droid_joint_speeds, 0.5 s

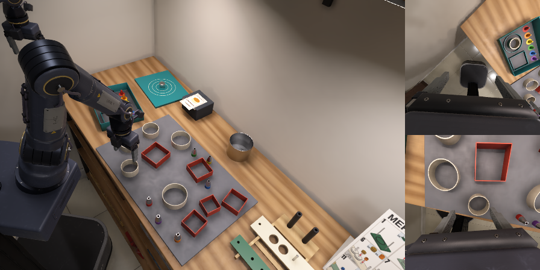R joints -15 -5 -59 137 -34 36 7, 207 -382 963, 0 -1 -100, -42 -91 1, 81. L joints -28 31 0 79 -18 81 33, 475 60 1152, 0 0 -100, 0 -100 0, 110. Torso joints 574. Base. Camera -407 -650 1791, 68 -1 -73, 11 -99 12

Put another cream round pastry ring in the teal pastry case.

[-0.01, 0.01, 0.00, 0.00, 0.01, 0.00, 0.00, 0.26, 0.01, 0.01, 0.00, -0.01, 0.00, 0.00, -0.01, 0.00, 0.000, -0.019, -0.022, 0.007]
